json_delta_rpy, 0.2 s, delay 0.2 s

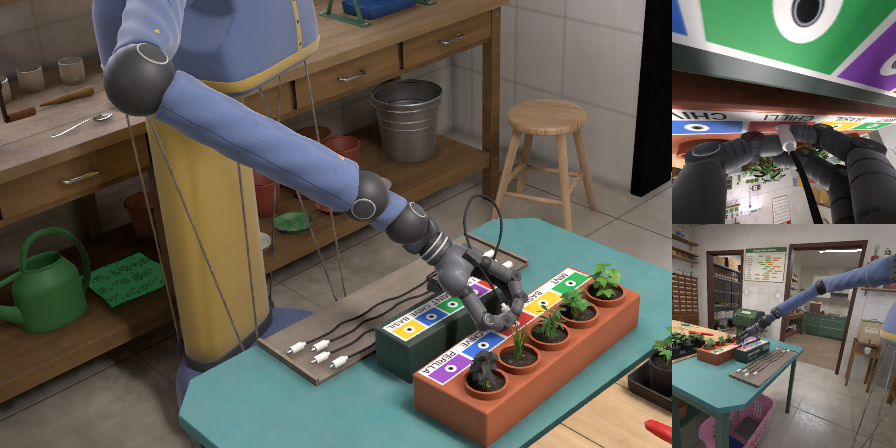R 947 -451 871, 75 17 -64, -6 98 19, 0, tips 0 -10 157, 15 15 160, -15 -2 156. Base. Camera 1501 -1843 1878, -49 73 -47, 85 52 -7

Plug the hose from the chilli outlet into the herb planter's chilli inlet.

{"arm": {"position": {"x": 0.9, "y": -0.9, "z": 2.9}, "thumb": {"thumb_x": 0.0, "thumb_y": -14.7, "thumb_z": 8.7}, "index": {"index_x": 0.0, "index_y": 16.6, "index_z": 7.2}, "middle": {"middle_x": 0.0, "middle_y": 7.5, "middle_z": 4.6}}}
